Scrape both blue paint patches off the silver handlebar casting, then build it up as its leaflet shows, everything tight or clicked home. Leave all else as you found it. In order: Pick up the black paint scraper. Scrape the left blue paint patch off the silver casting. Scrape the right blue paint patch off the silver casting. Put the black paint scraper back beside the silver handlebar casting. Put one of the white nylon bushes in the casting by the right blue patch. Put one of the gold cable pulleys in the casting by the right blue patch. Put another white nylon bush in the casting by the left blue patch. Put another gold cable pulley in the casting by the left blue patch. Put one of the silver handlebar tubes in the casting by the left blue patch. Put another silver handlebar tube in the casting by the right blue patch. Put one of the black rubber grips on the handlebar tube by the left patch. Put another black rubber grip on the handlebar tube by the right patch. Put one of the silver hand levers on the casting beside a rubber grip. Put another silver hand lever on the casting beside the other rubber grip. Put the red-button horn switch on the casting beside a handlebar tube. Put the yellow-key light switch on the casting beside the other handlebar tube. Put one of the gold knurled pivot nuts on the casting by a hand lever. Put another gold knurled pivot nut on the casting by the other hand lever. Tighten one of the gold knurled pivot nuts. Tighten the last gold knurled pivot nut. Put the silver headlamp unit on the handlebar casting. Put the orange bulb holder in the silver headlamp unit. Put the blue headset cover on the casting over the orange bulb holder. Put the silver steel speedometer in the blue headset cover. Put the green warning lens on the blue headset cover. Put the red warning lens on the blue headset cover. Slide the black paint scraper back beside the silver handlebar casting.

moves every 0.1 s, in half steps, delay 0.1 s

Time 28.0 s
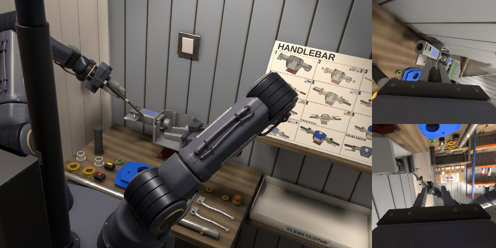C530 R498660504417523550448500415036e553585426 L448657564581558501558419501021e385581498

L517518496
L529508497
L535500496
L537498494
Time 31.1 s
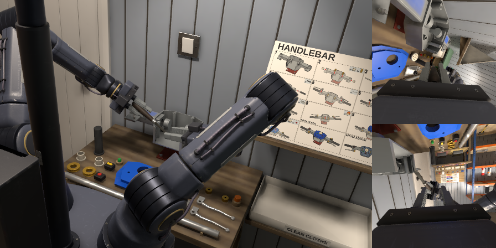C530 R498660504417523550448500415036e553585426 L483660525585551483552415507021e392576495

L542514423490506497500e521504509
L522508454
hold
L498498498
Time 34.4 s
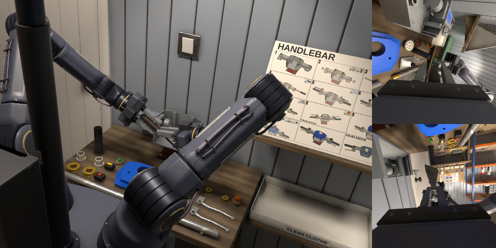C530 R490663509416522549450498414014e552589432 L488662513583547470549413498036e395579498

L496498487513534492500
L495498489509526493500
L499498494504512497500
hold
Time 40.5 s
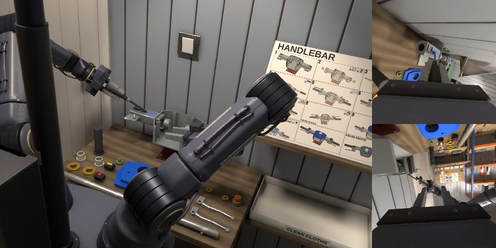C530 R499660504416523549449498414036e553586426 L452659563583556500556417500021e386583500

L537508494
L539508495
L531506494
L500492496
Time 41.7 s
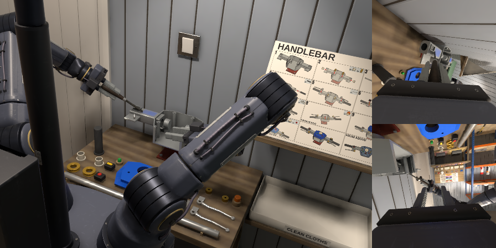C530 R499660504416523549449498414036e553586426 L447659563583556500556417500021e384583500

L539510495
L537508494
L537508494
L537508494
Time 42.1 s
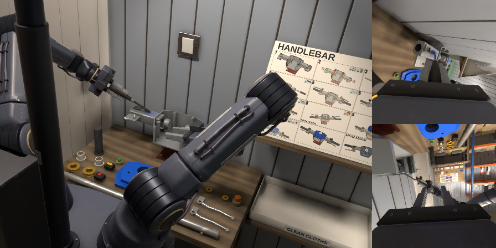C530 R499660504416523549449498414036e553586426 L456659563583556500556417500021e388583501

L535504494
L517478494
L500452496
L494456497
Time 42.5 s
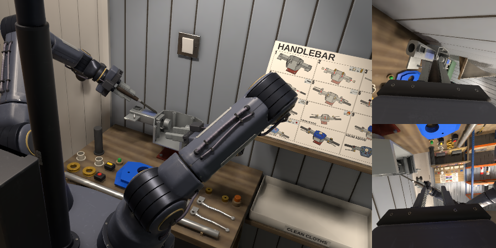C530 R499660504416523549449498414036e553586426 L461657563581558500558419501021e390580499

hold
hold
hold
L500496498
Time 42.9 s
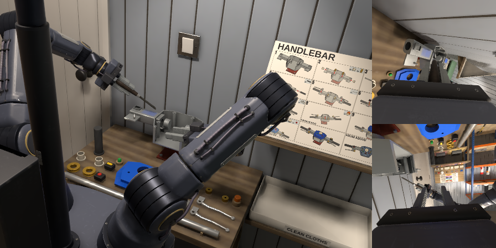C530 R499660504416523549449498414036e553586426 L460653563581558500558419500021e390580498

hold
L484502498
L458510499
L439516501498502500500
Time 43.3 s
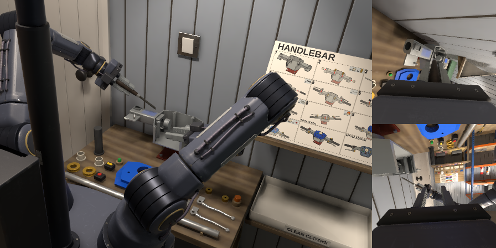C530 R499660504416523549449498414036e553586426 L459653563581558500558419500021e389579498

L436516500
L450522500
L476526499
L504524497
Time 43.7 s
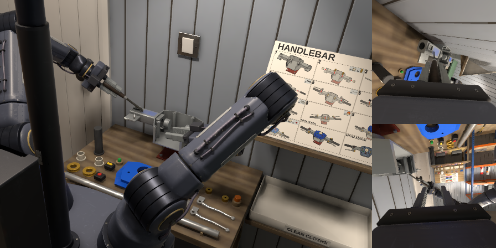C530 R499660504416523549449498414036e553586426 L446658563581558499558419501021e384582499

L521516496
L535510496
L539508495499500508500
L537508494
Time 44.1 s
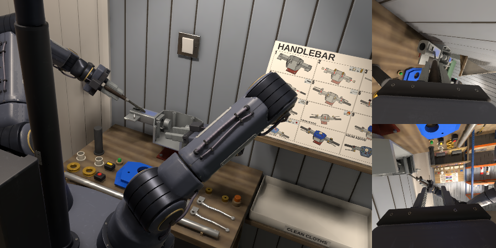C530 R499660504416523549449498414036e553586426 L451659563583556499556417500021e386583501

L537508494
L539508495
L537508494
L517498496
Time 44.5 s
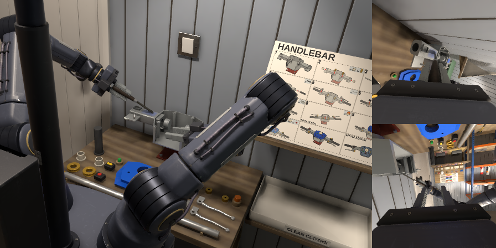C530 R499660504416523549449498414036e553586426 L459659563583556499556417501021e389583501

L484484498
L448478500
L421486500
L430504499
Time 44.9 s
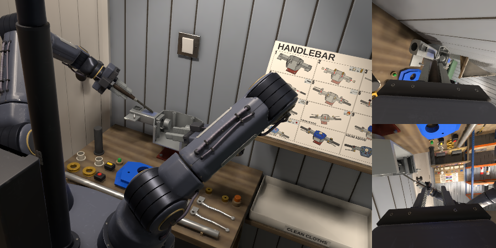C530 R499660504416523549449498414036e553586426 L453657563581559499559419501021e386581499

L466520500
L502522498e508512513
L523516497
L535510496
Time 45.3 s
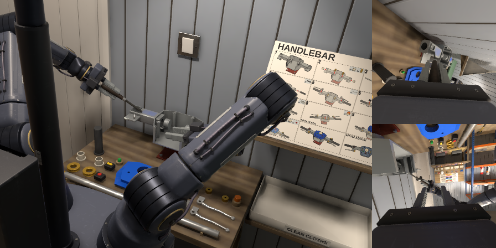C530 R499660504416523549449498414036e553586426 L447659563583556499556417501021e385583500

L539508495
L539508495
L539508497
L540508499
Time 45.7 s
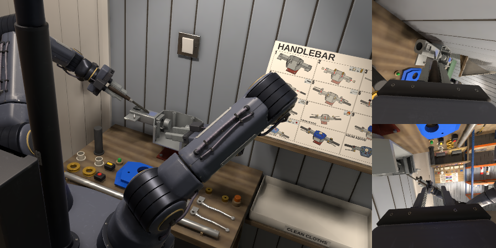C530 R499660504416523549449498414036e553586426 L454659563582557498557418501021e387583501

L543508497
L529492497
L508464497
L496452498
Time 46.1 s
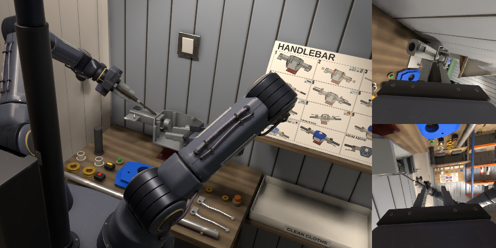C530 R499660504416523549449498414036e553586426 L461659562582558498558418501021e390583501

L494468497
L498492498
hold
hold
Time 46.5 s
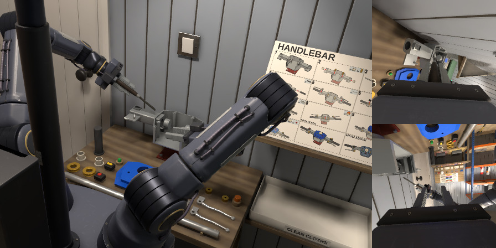C530 R499660504416523549449498414036e553586426 L460653563581559499559419501021e391580498

L538496487500508498500
L575496477502516498500
L594496473504520500500
L590494473502520498500
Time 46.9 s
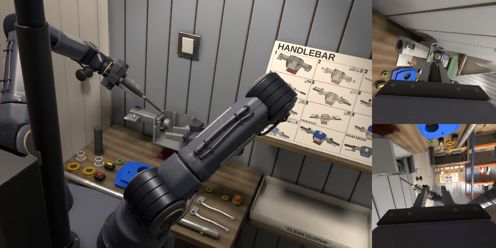C530 R499660504416523549449498414036e553586426 L469652560581558494558419497021e394581500

L586494472502520498500
L588494472502520498500
L588496474504518499500
L590502473504518499500
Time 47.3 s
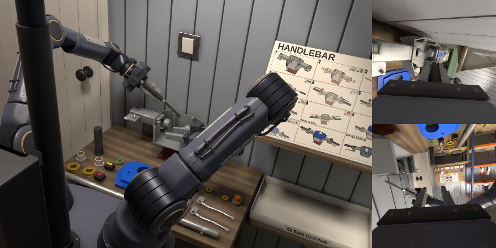C530 R499660504416523549449498414036e553586426 L491652554579558481556419485021e408586504

L580520472502512498500
L568536472
L538538483
L513532492
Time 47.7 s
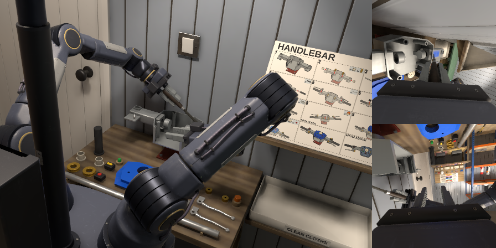C530 R499660504416523549449498414036e553586426 L508657549578558476554418480021e416592507

L509518493
L520514488e527504497
L528508483
L528508483
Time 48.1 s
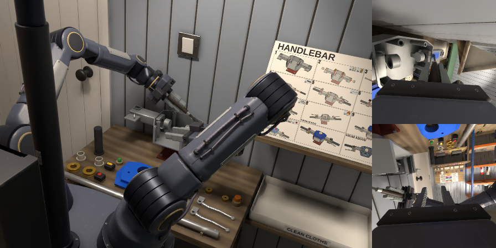C530 R499660504416523549449498414036e553586426 L512659547580555476552417481021e419593507

L526508483
L526508483
L528508483
L524506485
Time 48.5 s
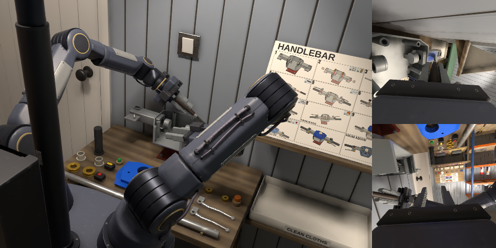C530 R499660504416523549449498414036e553586426 L518659544580555476552417481021e423593507

L496492498
L466480512
L439480525
L428494529
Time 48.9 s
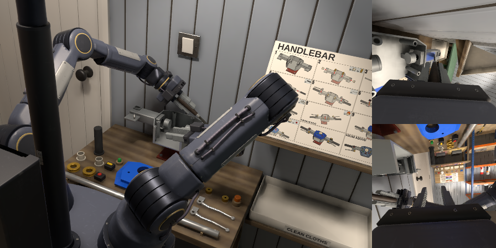C530 R499660504416523549449498414036e553586426 L518658544578558477554418480021e422592506

L451512518
L485524504
L513518492
L522514487
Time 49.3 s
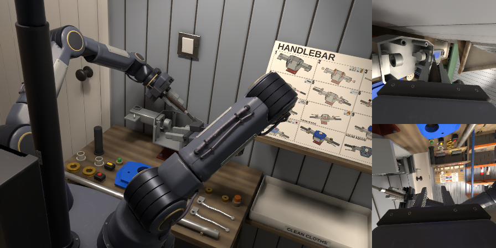C530 R499660504416523549449498414036e553586426 L508659548579556477553417480021e416592507

L528510483
L530508484
L530508482
L530508482
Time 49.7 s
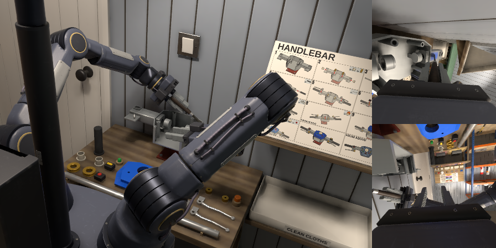C530 R499660504416523549449498414036e553586426 L515659546580555476552417481021e420593507

L530508482
L524506485
L499492496
L469480510
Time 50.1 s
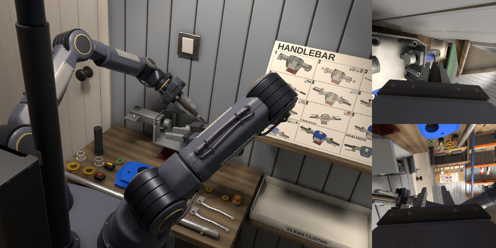C530 R499660504416523549449498414036e553586426 L520659543580556476552417481021e423593506

L443480523
L430494530
L451514520
L486524502
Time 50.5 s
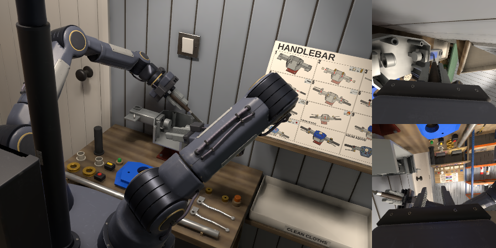C530 R499660504416523549449498414036e553586426 L510657548578558477554419480021e417591506

L513518492
L524514487
L530510482
L532508482
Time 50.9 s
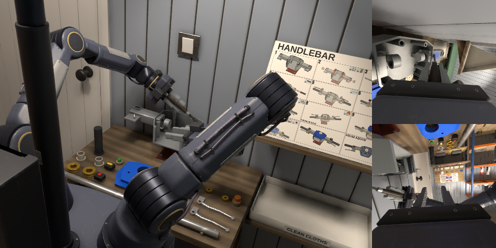C530 R499660504416523549449498414036e553586426 L510659548580555476552417481021e417593508

L530508482
L532508482
L532508482
L528504483
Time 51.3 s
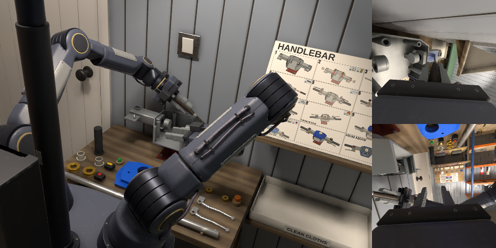C530 R499660504416523549449498414036e553586426 L517659545580556476552417481021e421593507

L513478490
L496452498
L494454497
Le507494495
